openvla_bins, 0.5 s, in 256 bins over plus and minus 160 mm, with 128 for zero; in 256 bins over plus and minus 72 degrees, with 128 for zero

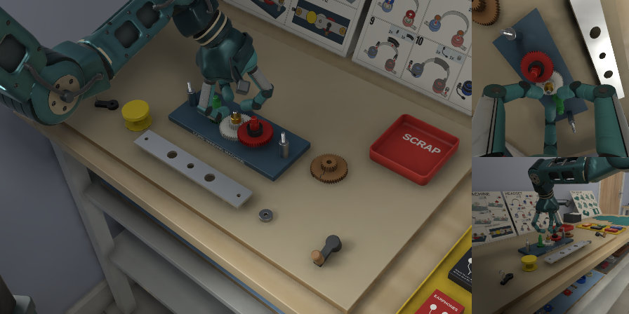R -5 -83 1203, 10 68 72, -97 -8 22, 25, tips 0 -21 136, 18 10 136, -18 10 137. Base. Camera 894, -9 -68 -72

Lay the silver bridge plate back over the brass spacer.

95 160 108 128 127 127 107 128 113 137 142 136 136 115 136 136 128 128 128
